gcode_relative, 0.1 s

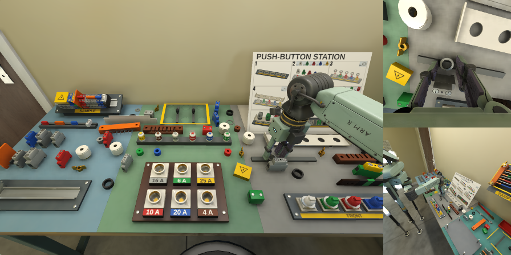R 661 -90 30, 0 0 -100, 56 -83 0, 40. Base. Camera 232 31 484, 67 27 -69, 38 -93 0

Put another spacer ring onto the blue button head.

G91 G1 X0.5 Y-0.2 Z-0.9 A0.0 B0.0 C0.0 S26.2
